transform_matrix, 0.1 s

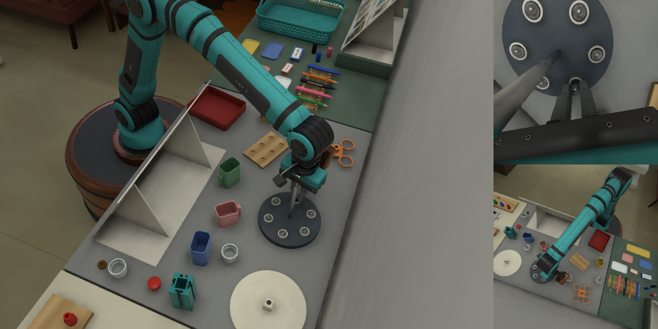R 824 -97 51, 0 0 -100, -100 3 0, 14. Base. Camera 1049 -690 932, -35 52 -78, 81 58 3
matrix: -0.027 -1.000 0.001 0.824 -1.000 0.027 0.003 -0.097 -0.003 -0.001 -1.000 0.051; gripper: 0.014
base: 0.000 0.000 0.000

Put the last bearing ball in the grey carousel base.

matrix: -0.026 -1.000 0.002 0.824 -1.000 0.026 0.004 -0.097 -0.004 -0.001 -1.000 0.041; gripper: 0.000
